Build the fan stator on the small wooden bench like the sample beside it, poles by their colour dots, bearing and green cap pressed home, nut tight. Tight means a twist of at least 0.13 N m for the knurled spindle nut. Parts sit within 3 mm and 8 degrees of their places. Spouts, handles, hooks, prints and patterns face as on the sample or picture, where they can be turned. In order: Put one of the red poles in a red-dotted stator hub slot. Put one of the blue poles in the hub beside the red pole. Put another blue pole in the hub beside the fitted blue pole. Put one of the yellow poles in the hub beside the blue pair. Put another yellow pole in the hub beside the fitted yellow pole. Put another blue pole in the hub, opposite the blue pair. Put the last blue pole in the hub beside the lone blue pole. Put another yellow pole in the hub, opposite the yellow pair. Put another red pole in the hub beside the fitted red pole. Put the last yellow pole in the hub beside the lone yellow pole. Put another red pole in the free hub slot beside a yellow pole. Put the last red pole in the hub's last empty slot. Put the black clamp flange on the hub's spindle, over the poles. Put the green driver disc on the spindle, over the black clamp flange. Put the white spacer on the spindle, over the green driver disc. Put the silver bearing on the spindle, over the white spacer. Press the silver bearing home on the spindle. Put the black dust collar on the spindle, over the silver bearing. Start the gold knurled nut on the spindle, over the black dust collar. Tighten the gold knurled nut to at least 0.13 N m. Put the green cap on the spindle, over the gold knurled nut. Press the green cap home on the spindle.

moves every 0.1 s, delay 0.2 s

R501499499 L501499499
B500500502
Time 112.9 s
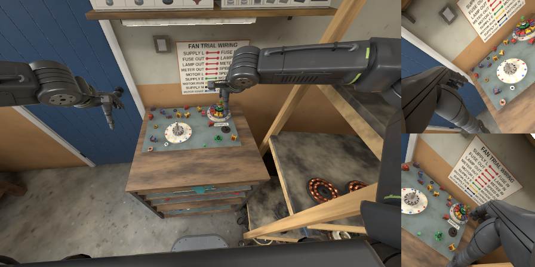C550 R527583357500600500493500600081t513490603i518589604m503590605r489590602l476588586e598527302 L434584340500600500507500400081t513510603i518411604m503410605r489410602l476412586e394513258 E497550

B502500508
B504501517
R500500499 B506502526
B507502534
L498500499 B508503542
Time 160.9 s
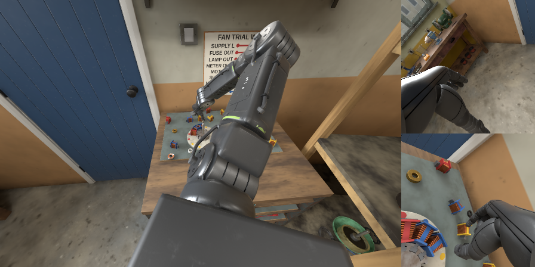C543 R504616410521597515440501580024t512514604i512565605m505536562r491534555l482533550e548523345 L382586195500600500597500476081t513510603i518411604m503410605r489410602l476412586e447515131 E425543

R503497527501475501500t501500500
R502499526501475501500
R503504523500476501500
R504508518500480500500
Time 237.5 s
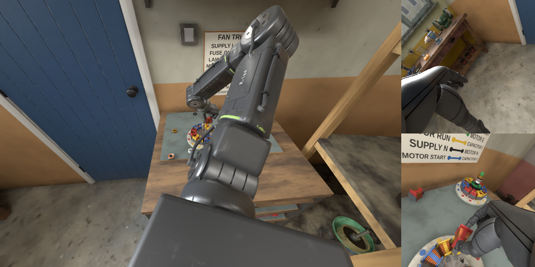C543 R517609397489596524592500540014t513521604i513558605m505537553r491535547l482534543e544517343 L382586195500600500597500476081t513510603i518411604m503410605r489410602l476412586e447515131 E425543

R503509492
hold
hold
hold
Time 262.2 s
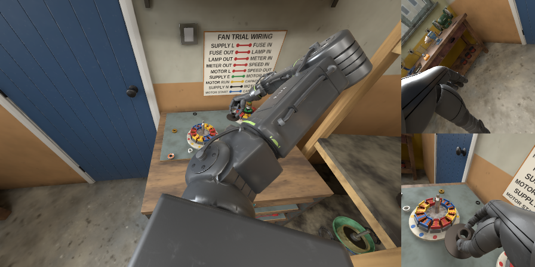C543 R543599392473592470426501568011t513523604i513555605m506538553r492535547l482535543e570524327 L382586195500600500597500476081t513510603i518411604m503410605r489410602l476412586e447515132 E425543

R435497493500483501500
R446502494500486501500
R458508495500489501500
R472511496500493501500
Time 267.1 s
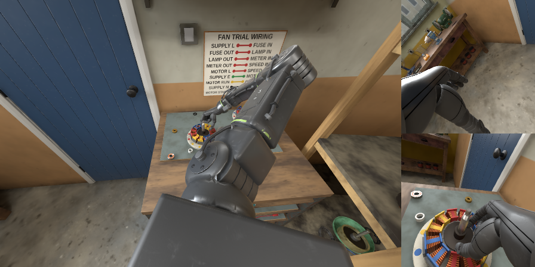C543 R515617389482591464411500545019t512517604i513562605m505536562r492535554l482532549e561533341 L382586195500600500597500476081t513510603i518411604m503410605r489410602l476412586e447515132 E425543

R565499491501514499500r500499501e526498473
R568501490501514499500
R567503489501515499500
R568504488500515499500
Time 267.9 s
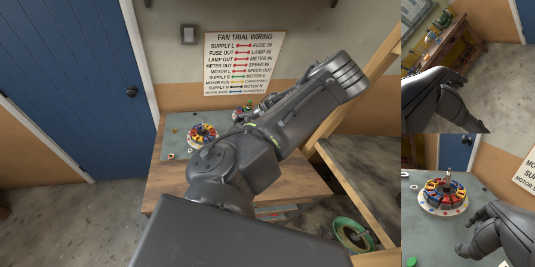C543 R555618384472592472429500570020t512517604i513562605m505536562r492534556l482533550e575532326 L382586195500600500597500476081t513510603i518411604m503410605r489410602l476412586e446515132 E425543

R547512490501510499500
R536515492500508499500
R524515495500506499500
R513514497
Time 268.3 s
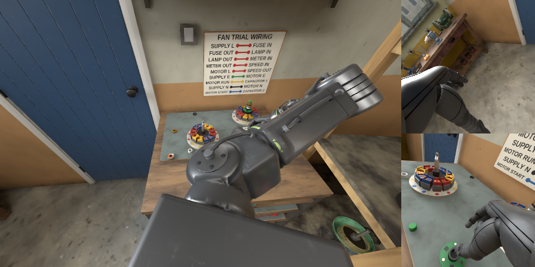C543 R573621381469592477439499579020t512517604i513562605m505536562r492534556l482533550e580537321 L382586195500600500597500476081t513510603i518411604m503410605r489410602l476412586e446515132 E425543

R505510498
hold
hold
hold
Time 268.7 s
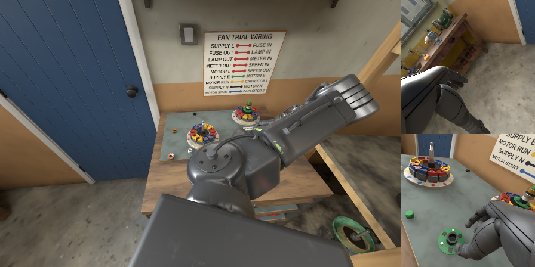C543 R578626381469593478442500582020t512517604i513562605m505536562r492534556l482533550e582542320 L382586195500600500597500476081t513510603i518411604m503410605r489410602l476412586e446515132 E425543

hold
hold
hold
R500500500
hold
R499500500
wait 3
R496507497
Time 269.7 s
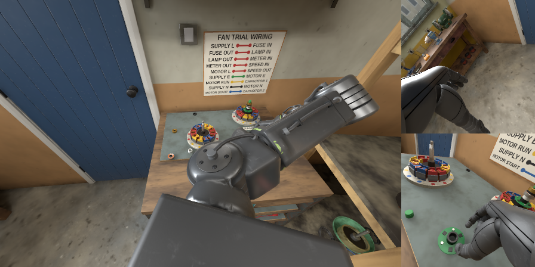C543 R578626381469593478442500582020t512517604i513562605m505536562r492534556l482533550e582542320 L382586195500600500597500476081t513510603i518411604m503410605r489410602l476412586e446515132 E425543

R493514495e504509496
R490519493e504510496
R491517494
R493513495
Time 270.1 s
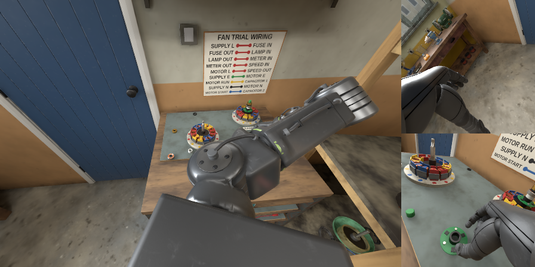C543 R576629380469593478442500582020t512517604i513562605m505536562r492534556l482533550e582543320 L382586195500600500597500476081t513510603i518411604m503410605r489410602l476412586e446515132 E425543

R496509497t500502500i500498500
R498505498t500508500i500492500
R499503499t500511500i500489500
Rt500501500i500498500
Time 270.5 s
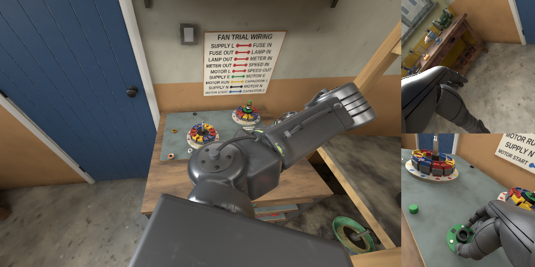C543 R574633379469593478442500582018t512518604i513561605m505536562r492534556l482533550e583545319 L382586195500600500597500476081t513510603i518411604m503410605r489410602l476412586e446515132 E425543

Rt501505499i501495498m500500498r500500498l500500499
R500501499t501507498i501493498m500500497l501500498
Rr500500497
Rt500505499i501495499m500500497l501500498
Rt500506499i501494499r500500498l500500498
R500497500t500508498i501493498m500500497r500500498l500500498
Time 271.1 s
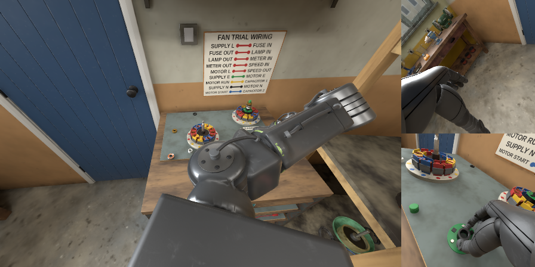C543 R574634378469593478442500582009t513523604i513554605m506536560r492534553l483533548e583546319 L382586195500600500597500476081t513510603i518411604m503410605r489410602l476412586e446515132 E425543

R499490500r500500498l500500498
R497479500500499500500m500500497r500500498
R492468500500497500500t500504499i500496499l500501499
R483458502500494500500i500497499m500501499r499501499
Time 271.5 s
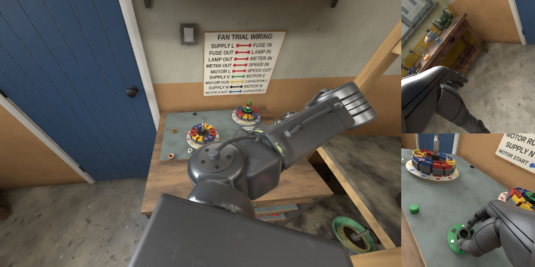C543 R574632378469593478442500582009t513524604i513554605m506536556r492533551l482533545e583545319 L382586195500600500597500476081t513510603i518411604m503410605r489410602l476412586e446515132 E425543

R472451504500492500500m500500501l500501500
R461449506500491500500i500496499m500500502l500500501
R451452508500490501500t501505499i501494499
R443458509500490501500t501506499r500501500e481466505
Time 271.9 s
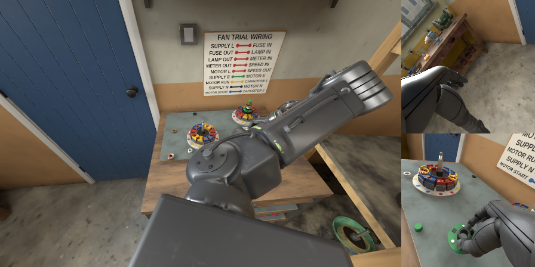C543 R568619379471593476437500578010t513524604i513555605m506537555r491534550l482534545e581535319 L382586195500600500597500476081t513510603i518411604m503410605r489410602l476412586e446515132 E425543

R438464509500490501500t500507499i501493499m500501499r500501499l500500499e480471508
R435469510500490501500t500508498i501492498m500501498l500501499e479476511
R432474510500490501500r500501498l500501498e478480515
R430480511500490501500t501509498i501491497m500500498e477485518
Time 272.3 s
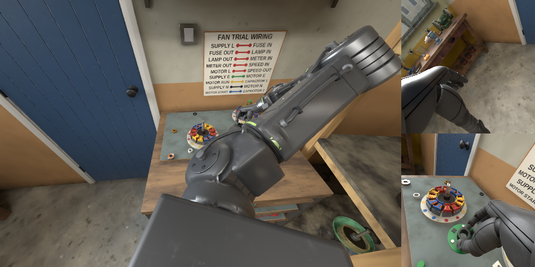C543 R550605382474593474429500570009t513524604i513555605m506537556r491535549l482534545e574523320 L382586195500600500597500476081t513510603i518411604m503410605r489410602l476412586e446515132 E425543

R430485511500490501500e476490521
R432490510500491501500e476495523
R438495510500492501500e478499523
R447501508500493501500
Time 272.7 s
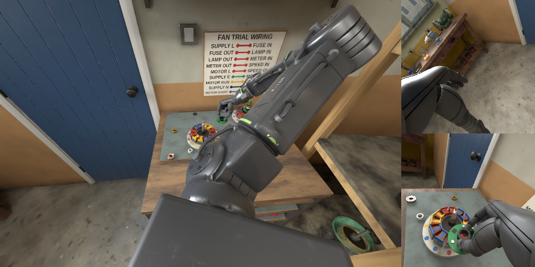C543 R528599385478593471421501562009t512524604i513554605m506537553r492536548l482535543e567517326 L382586195500600500597500476081t513510603i518411604m503410605r489410602l476412586e446515132 E425543

R459508506500494501500
R472511504
R485512502t501508498i501493498
R494509500t501505499i501496499
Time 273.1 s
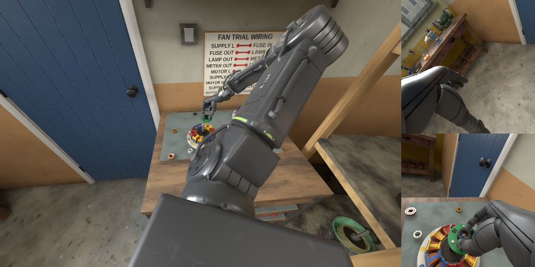C543 R511600388480593468417501555009t512524604i513554605m506537553r492536548l482535543e560517333 L382586195500600500597500476081t513510603i518411604m503410605r489410602l476412586e447515132 E425543

Rm500500502r500500501l501500501
Rm500500503r500499502l501499502
hold
hold
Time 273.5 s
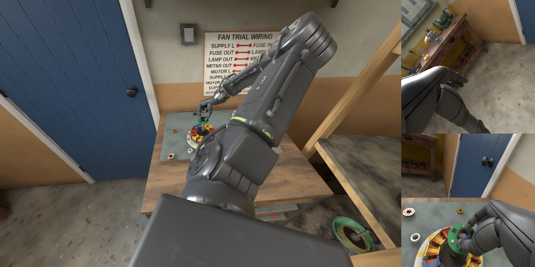C543 R508603388480593468416500555010t513524604i513555605m506537554r492536548l482535544e558519336 L382586195500600500597500476081t513510603i518411604m503410605r489410602l476412586e447515132 E425543

hold
hold
R502499499
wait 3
R502502500499500502500
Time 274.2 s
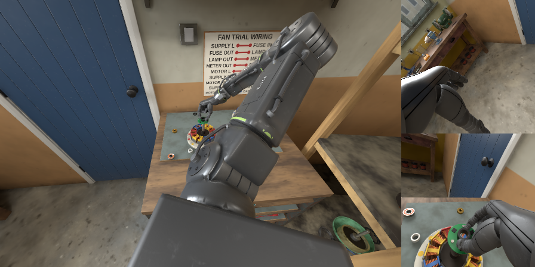C543 R509603388480593468416500555010t513524604i513555605m506537556r492535550l482534545e558519336 L382586195500600500597500476081t513510603i518411604m503410605r489410602l476412586e447515132 E425543

R502505500497500503500
R502508500
R501510500
R501511499
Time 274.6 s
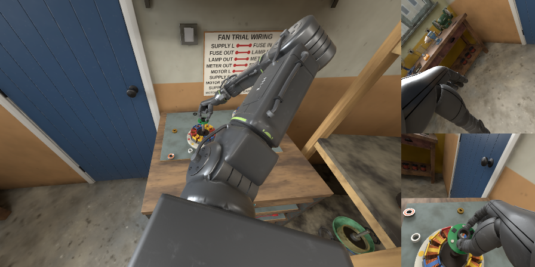C543 R509604388478592467416500555010t513524604i513555605m506537556r492535550l482534545e559520336 L382586195500600500597500476081t513510603i518411604m503410605r489410602l476412586e447515132 E425543

R501511499
R501511499
R500512499
R501515499
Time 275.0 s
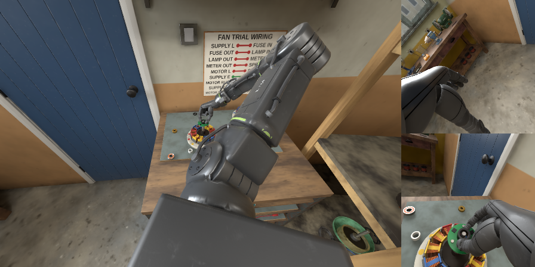C543 R509608388477591466416500555010t513524604i513555605m506537556r492535550l482534545e559523338 L382586195500600500597500476081t513510603i518411604m503410605r489410602l476412586e447515132 E425543

R501519499
R501521499500500500500
R501520499
R500516499
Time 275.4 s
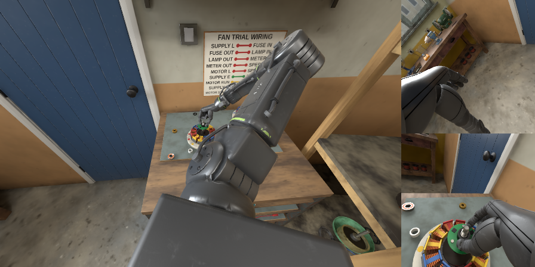C543 R509613388477591466416500555010t513524604i513555605m506537556r492535550l482534545e559526340 L382586195500600500597500476081t513510603i518411604m503410605r489410602l476412586e447515132 E425543

R501512499t500504499i500497499m500500501r500500501l500500501
R501507499t500501500i500499500r500500501l500500501
R501504499t500499500i500501500m500500499r500500499l500500499
Rt500498500i500501500m500500499r500500499l500500499
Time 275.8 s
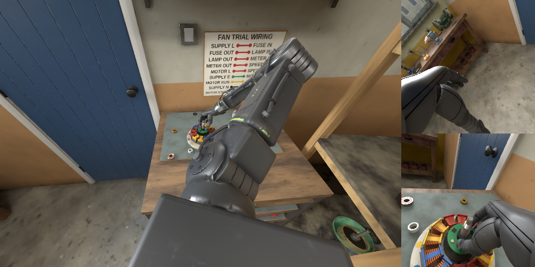C543 R509618388477591465416500555010t513524604i513555605m506537557r492535550l482534546e559530341 L382586195500600500597500476081t513510603i518411604m503410605r489410602l476412586e447515132 E425543

Rt500498500i500502500
Rt500497500i500503500
Rt499495500i500504500
Rt499495500i500504500
Rt499495500i500504500
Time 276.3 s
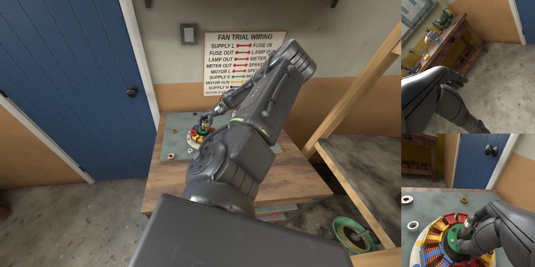C543 R509619389477591466416500555012t514522604i513557605m506537556r492535550l482534545e558530342 L382586195500600500597500476081t513510603i518411604m503410605r489410602l476412586e447515132 E425543

hold
hold
hold
R501493499t499502500i500499500m499499506r500499506l500499505
R501486499t499507499i500494499m499499505r500499504l501499504
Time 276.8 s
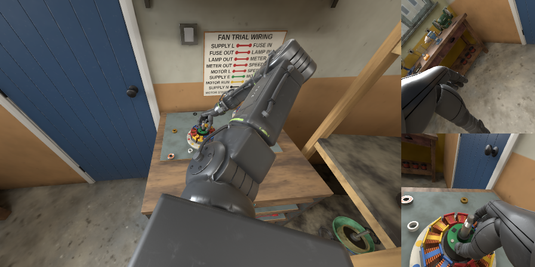C543 R509619388477591465416500555020t513517604i513562605m506537556r492535550l482534545e558530342 L382586195500600500597500476081t513510603i518411604m503410605r489410602l476412586e447515132 E425543

R499476497500499500500t500509499i500492499m499500500r500501500l501500500
R496471493501497500500m500500498r500501498l501500498
R490474485502496499500t500502500i500499500r500500499
R484482476502495499500t500495501i500504501m500500502r500500501l500500501e502482488
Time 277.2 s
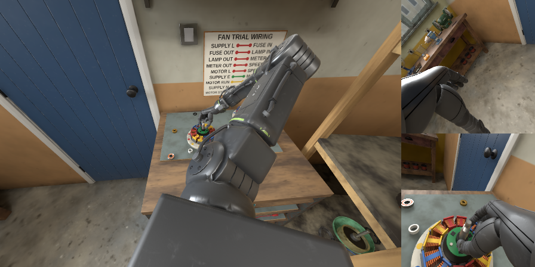C543 R509615388477591465416500554009t513524603i513556604m505536559r492535552l482533547e558528341 L382586195500600500597500476081t513510603i518411604m503410605r489410602l476412586e447515131 E425543

R477496465502494499500t500492501i500507501m500501503r500499503l500500503e503488490
R472509459503494498500t500493501m500501503e503495494
R472523458503493498500m500500502r500500502
R475531463503493498500l500500501
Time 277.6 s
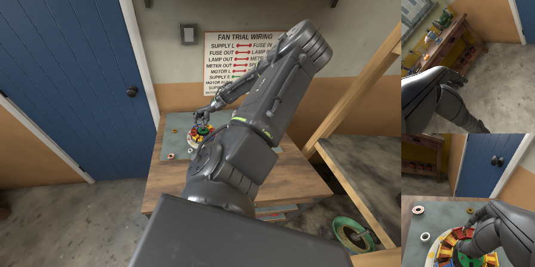C543 R504610381481592467413500550016t513520604i513560605m505537560r492534554l482533549e559522337 L382586195500600500597500476081t513510603i518411604m503410605r489410602l476412586e447515132 E425543

R481534472502494499500i499500500m500500501
R488533481502495499500
R494527490
R498520495
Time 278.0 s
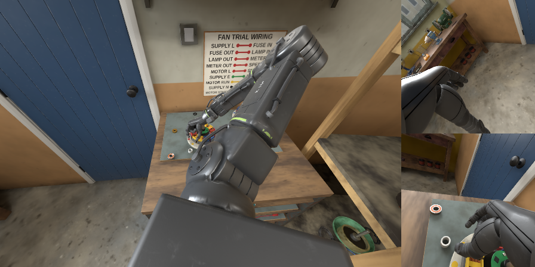C543 R496620369485594468410500543019t513517605i513562605m505537562r492534555l482533550e559524339 L382586195500600500597500476081t513510603i518411604m503410605r489410602l476412586e447515132 E425543

R500511497
hold
hold
hold
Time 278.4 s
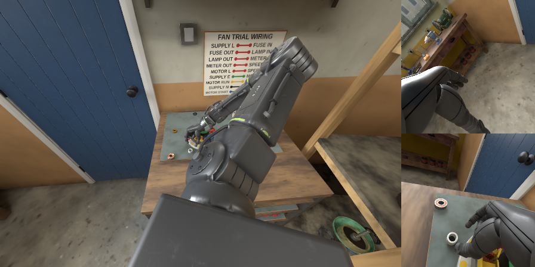C543 R495626368486594469409500541020t513517605i512562605m505537562r492534555l482533550e558529341 L382586195500600500597500476081t513510603i518411604m503410605r489410602l476412586e447515132 E425543

R500496500500496500500
R500493500500492500500
R498492500500486501500
R497494500500481501500
R495497500500477501500
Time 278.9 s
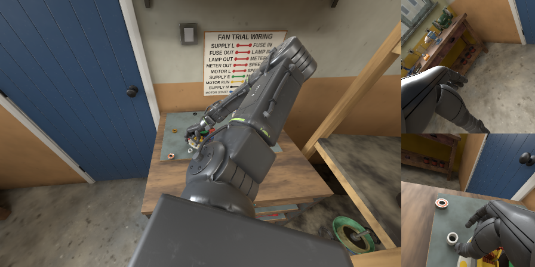C543 R495625368487594468408500538020t513517605i512562605m505537562r492534555l482533550e558529342 L382586195500600500597500476081t513510603i518411604m503410605r489410602l476412586e447515132 E425543

R496501500500476500500
R497505500500479500500
R498506500500483500500
R499505499
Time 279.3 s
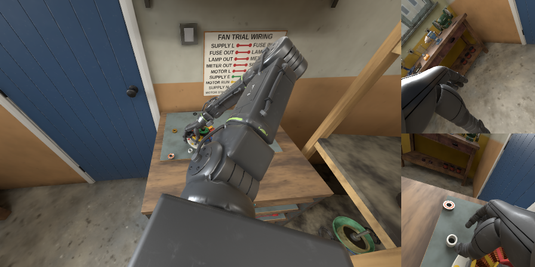C543 R494624368494594466401500516020t513517605i512562605m505537562r492534555l482533550e554530345 L382586195500600500597500476081t513510603i518411604m503410605r489410602l476412586e447515132 E425543

R500502499500495500500
hold
hold
hold
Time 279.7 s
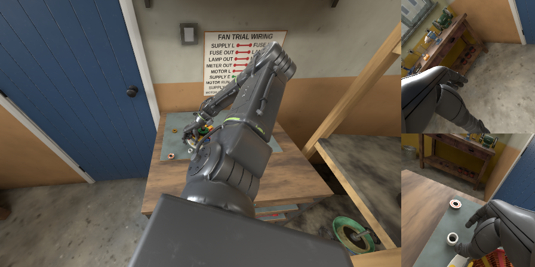C543 R493626368499594466400500502020t513517605i512562605m505537562r492534555l482533550e551533347 L382586195500600500597500476081t513510603i518411604m503410605r489410602l476412586e447515131 E425543

R501496499
R501493499
R501496499
R501502499
hold
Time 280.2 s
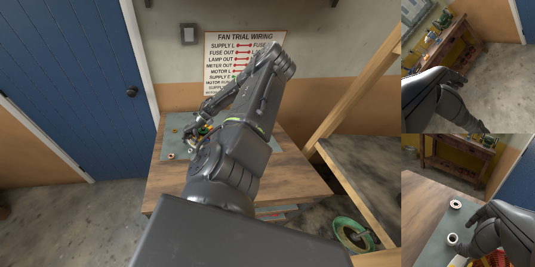C543 R493625368499594466400500501020t513517605i512562605m505537562r492534555l482533550e551532347 L382586195500600500597500476081t513510603i518411604m503410605r489410602l476412586e447515132 E425543

hold
hold
hold
hold
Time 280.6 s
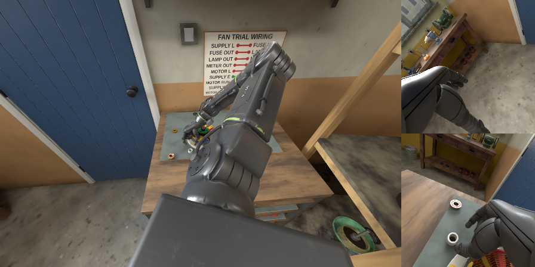C543 R493626368499594466400500501020t513517605i512562605m505537562r492534555l482533550e551533347 L382586195500600500597500476081t513510603i518411604m503410605r489410602l476412586e447515132 E425543

R500496499
R500493499
R501496499
R501502499
hold
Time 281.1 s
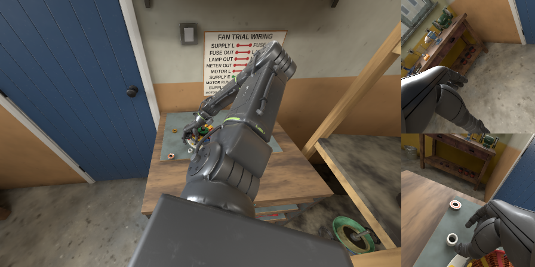C543 R493625368499594466400500501020t513517605i512562605m505537562r492534555l482533550e551532347 L382586195500600500597500476081t513510603i518411604m503410605r489410602l476412586e447515132 E425543

hold
hold
R501500499
hold
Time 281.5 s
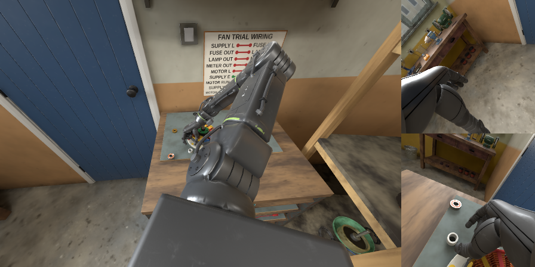C543 R493626368499594466400500501020t513517605i512562605m505537562r492534555l482533550e551533347 L382586195500600500597500476081t513510603i518411604m503410605r489410602l476412586e447515132 E425543

hold
R500507495
R500514491
R500518489
R500517490501499500500
R501513492
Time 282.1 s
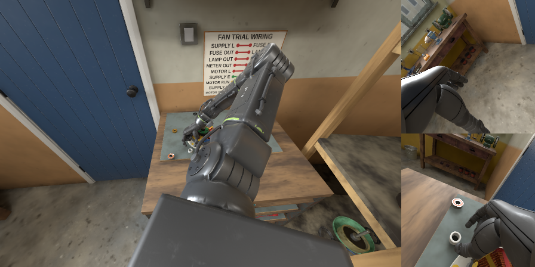C543 R493629366499594465400500501020t513517605i512562605m505537562r492534555l482533550e551533348 L382586195500600500597500476081t513510603i518411604m503410605r489410602l476412586e447515132 E425543

R501509494t500503500i500498500
R501506496500500500500t500509500i500492500
Rt500511500i501489500
Rt500504499i500496499
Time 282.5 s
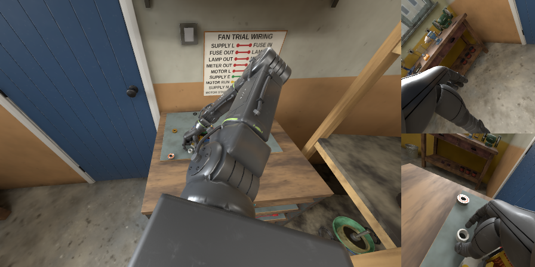C543 R493633364500594466400500501017t513519605i512561605m505537562r492534555l482533550e550536349 L382586195500600500597500476081t513510603i518411604m503410605r489410602l476412586e447515132 E425543

Rt500509498i501493498m500500498r500500498l500500498
Rt501508497i501494498m500500497
Rt500505499i500497500r500500498l501500498
Rt500504499i500498500m500500497r500500498l501500498
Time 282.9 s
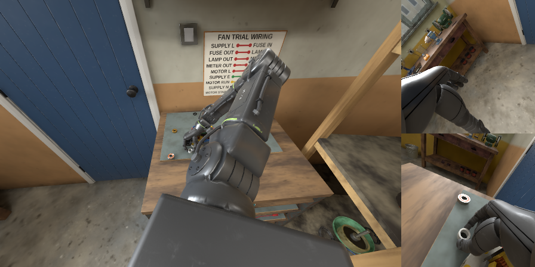C543 R493634364500594466400500501009t513524605i513554605m505537561r492534554l482533549e550536349 L382586195500600500597500476081t513510603i518411604m503410605r489410602l476412586e447515132 E425543

Rt500503499r500500498
R501496499m500500498
R501490499e505496496
R501481500t500504500i500496499r499501499l500501499
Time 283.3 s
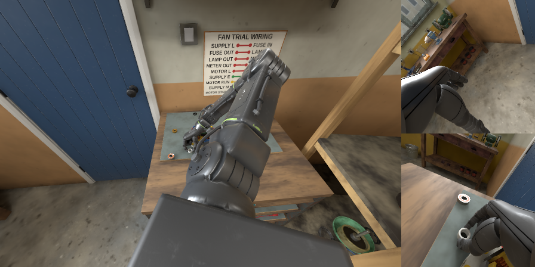C543 R493634364500594466400500501009t513525604i513555605m505537558r492534552l483533547e550536349 L382586195500600500597500476081t513510603i518411604m503410605r489410602l476412586e447515132 E425543

R502471501
R505460505
R508451509
R512446517
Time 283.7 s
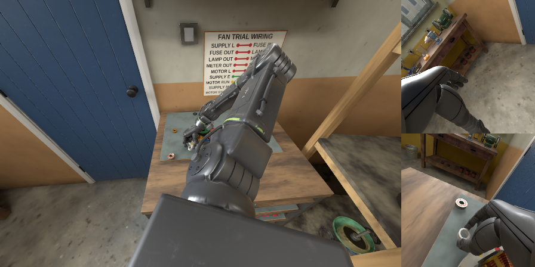C543 R493628364500594466400500501009t513524605i513555605m505537557r491535551l482534546e552534347 L382586195500600500597500476081t513510603i518411604m503410605r489410602l476412586e447515132 E425543

R517445524t500505499i501495499
R521449531t500506498i501494498
R525456536t500507498i501493498m500500499r500500499l500500499e503492494
R526466537t501508498i501492498m500500498r500501498e501501500
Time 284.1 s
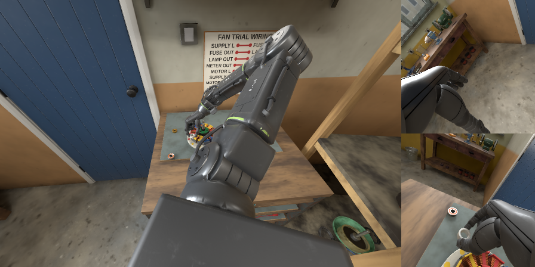C543 R497611370500594466400500501009t513525605i513555605m505537557r491535551l482534546e554524342 L382586195500600500597500476081t513510603i518411604m503410605r489410602l476412586e447515132 E425543

R526476536t501509498m500500498l500500498
R523488531m500500498r500501498l500501498
R518498525m500501498r500501498
R512506516i501491498
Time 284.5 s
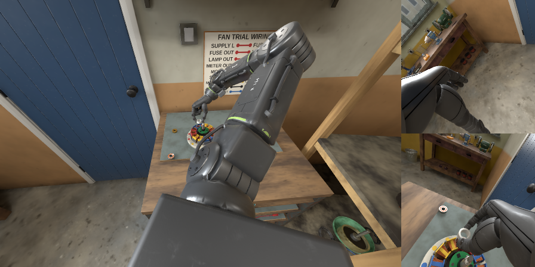C543 R505600382500594466400500501008t513525605i513555605m505537555r491536549l482534544e554523341 L382586195500600500597500476081t513510603i518411604m503410605r489410602l476412586e447515132 E425543

R507509509t501507498i501493498
R504508503t501504499i501495499m500500501r500500501
R502505500i501496499m500499502r500499502l501499501
Rm500499503l501499502
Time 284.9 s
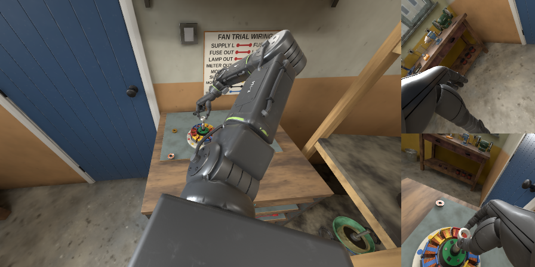C543 R508602388500594466400500501008t513525605i513555605m505538553r491536547l482535543e553527344 L382586195500600500597500476081t513510603i518411604m503410605r489410602l476412586e447515131 E425543

Rt500504499r500499502
hold
hold
R501502499
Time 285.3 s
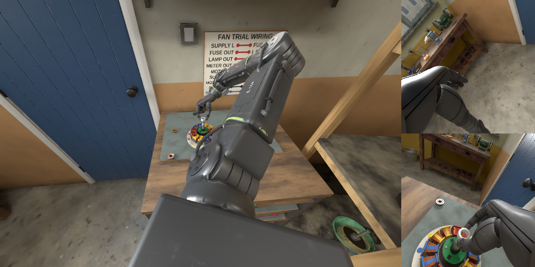C543 R509603388500594466400500501008t513525605i513555605m505537556r492535550l482534545e553528344 L382586195500600500597500476081t513510603i518411604m503410605r489410602l476412586e447515132 E425543

R502505499
R502508499
R502510499
R501511499
